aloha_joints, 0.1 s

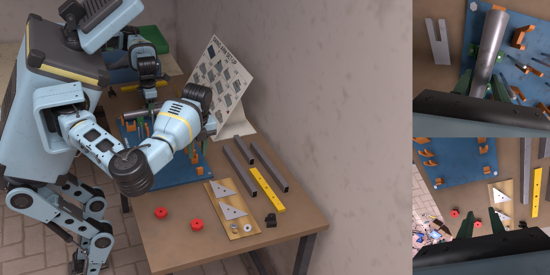R joints 120 73 -77 117 -83 103 -47, 423 -373 182, 0 0 -100, 100 3 0, 33. L joints 106 33 -86 127 81 -94 93, 368 101 56, 0 0 -100, 0 -100 0, 44. Torso joints 396. Base. Camera 92 -1390 1036, 27 76 -60, 95 -32 2
[1.846, 0.577, -1.502, 2.209, 1.409, -1.638, 1.625, 0.40, 2.087, 1.278, -1.347, 2.047, -1.448, 1.792, -0.816, 0.30, 0.396, 0.000, 0.000, 0.000]

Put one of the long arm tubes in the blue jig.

[1.880, 0.574, -1.465, 2.217, 1.466, -1.667, 1.635, 0.40, 2.058, 1.139, -1.357, 1.896, -1.503, 1.776, -0.836, 0.30, 0.396, 0.000, 0.000, 0.000]
